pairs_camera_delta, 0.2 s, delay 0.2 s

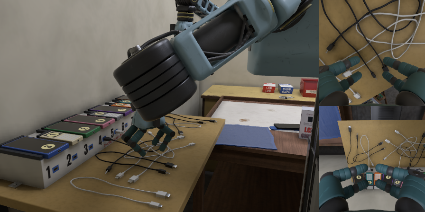R 85 -177 1012, -6 96 27, -36 23 -90, 12, tips 19 -14 109, 19 14 109, -19 15 109, -19 -14 109. L -29 127 756, 0 95 32, 85 -17 50, 43, tips 19 29 114, 19 -31 116, -19 -29 114, -19 31 116. Base. Camera 1199, -1 -97 -24

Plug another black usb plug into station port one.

R: position x=+0 y=+0 z=+0 grip=+1 thumb thumb_x=+0 thumb_y=+0 thumb_z=+0 index index_x=+0 index_y=+0 index_z=+0 middle middle_x=+0 middle_y=+0 middle_z=+0 ring ring_x=+0 ring_y=+0 ring_z=+0 | L: position x=+14 y=-3 z=+7 rotation rx=-2.2 ry=-16.2 rz=-3.9 grip=-25 thumb thumb_x=+0 thumb_y=-13 thumb_z=-5 index index_x=+0 index_y=+15 index_z=-7 middle middle_x=+0 middle_y=+14 middle_z=-5 ring ring_x=+0 ring_y=-15 ring_z=-7 | base forward=+0 left=+0 turn_left=+0.0
